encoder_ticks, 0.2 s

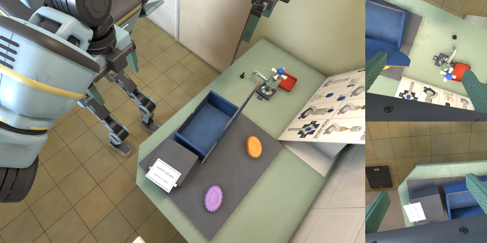R joints 136 30 -60 116 -57 116 -82, 343 -125 289, 0 0 -100, 0 100 0, 110. L joints 150 29 -87 70 111 -115 46, 541 210 339, 0 0 -100, 0 100 0, 110. Torso joints 371. Base. Camera 630 -274 672, -23 37 -90, 82 58 3
3590,2389,1368,3373,1394,3363,1115,110,3758,2383,1053,2850,3310,742,2575,110,371,0,0,2048

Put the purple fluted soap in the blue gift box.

3590,2391,1369,3375,1395,3364,1115,110,3759,2381,1053,2850,3310,741,2577,110,371,39,29,2011
